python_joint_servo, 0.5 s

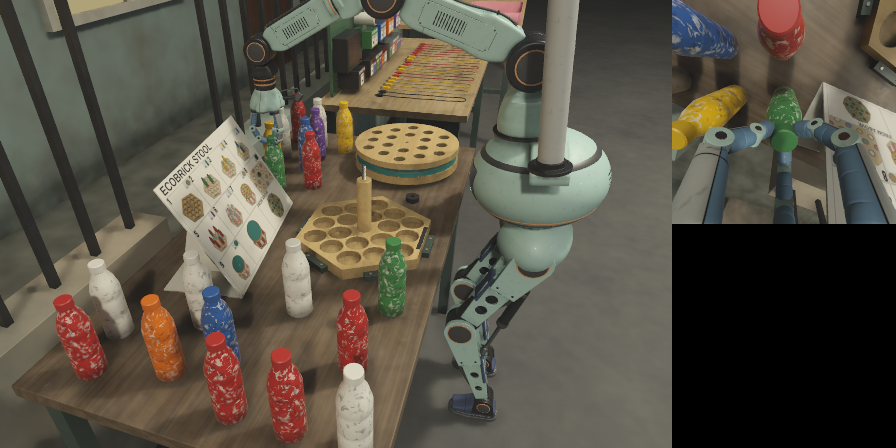R joints -6 55 57 -1 62 -84, 647 68 172, 0 -1 -100, 0 100 -1, 24, tips 0 -20 145, 17 11 145, -16 10 145. Torso joints 298. Base. Camera 12 1261 724, 30 -79 -54, -94 -33 -4
arm.servo_j([-0.104, 0.959, 0.994, -0.020, 1.083, -1.458])
arm.gripper.move(0.024)
arm.move_thumb(0.000, -0.020, 0.145)
arm.move_index(0.017, 0.011, 0.145)
arm.move_middle(-0.016, 0.010, 0.145)
torso.move(0.298)
base.move(0.000, 0.000, 0.000)

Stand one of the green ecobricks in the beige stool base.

arm.servo_j([-0.130, 0.744, 1.148, -0.022, 1.140, -1.432])
arm.gripper.move(0.009)
arm.move_thumb(0.000, -0.007, 0.139)
arm.move_index(0.000, 0.000, 0.135)
arm.move_middle(0.000, -0.001, 0.135)
